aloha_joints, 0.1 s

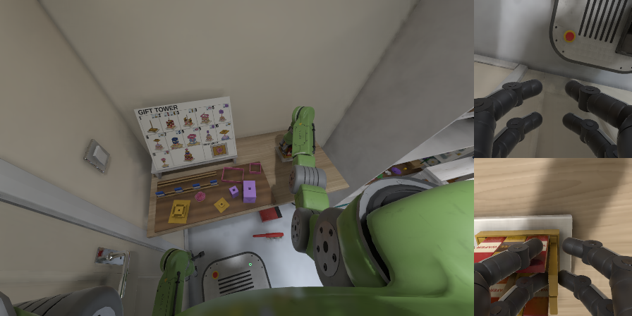R joints 25 22 40 38 141 117 26, 587 -431 935, 9 -3 -100, 1 100 -3, 17, tips 18 -17 147, 18 16 146, -18 11 147, -18 -10 147. L joints -4 -46 21 95 23 -82 39, 196 190 691, 0 0 -100, -98 -20 0, 21, tips 18 18 146, 18 -18 147, -18 -18 147, -18 18 147. Torso joints 781. Base. Head -14 53. Camera 103 -18 1619, 58 -14 -80, -24 -97 0
[-0.066, -0.797, 0.360, 1.652, 0.409, -1.437, 0.678, 0.16, 0.018, 0.018, 0.146, 0.018, -0.018, 0.147, -0.018, -0.018, 0.147, -0.018, 0.018, 0.147, 0.436, 0.382, 0.705, 0.670, 2.464, 2.048, 0.459, 0.14, 0.018, -0.017, 0.147, 0.018, 0.016, 0.146, -0.018, 0.011, 0.147, -0.018, -0.010, 0.147, 0.781, 0.000, 0.000, 0.000, -0.242, 0.930]

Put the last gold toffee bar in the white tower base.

[-0.066, -0.797, 0.360, 1.653, 0.410, -1.438, 0.678, 0.16, 0.018, 0.018, 0.146, 0.018, -0.018, 0.147, -0.018, -0.018, 0.147, -0.018, 0.018, 0.147, 0.436, 0.383, 0.703, 0.668, 2.464, 2.047, 0.460, 0.15, 0.018, -0.018, 0.147, 0.018, 0.017, 0.146, -0.018, 0.018, 0.147, -0.018, -0.018, 0.147, 0.781, 0.000, 0.000, 0.000, -0.242, 0.930]
